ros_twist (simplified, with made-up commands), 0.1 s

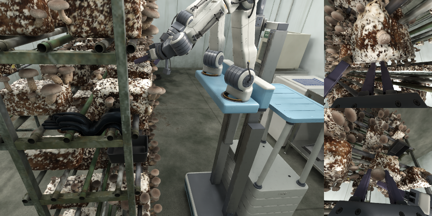R 674 79 1383, 60 24 -76, -35 94 2, 38. L 747 126 1394, 67 -61 -42, 69 72 5, 14. Camera 717 975 1604, -9 -88 -47, -100 8 3

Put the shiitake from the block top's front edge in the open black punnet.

right_twist: {linear: {x: -0.005, y: -0.001, z: 0.005}, angular: {x: 0.00, y: 0.00, z: 0.00}}
right_gripper: {position: 0.032}
left_twist: {linear: {x: 0.000, y: 0.000, z: 0.000}, angular: {x: 0.00, y: 0.00, z: 0.00}}
left_gripper: {position: 0.014}
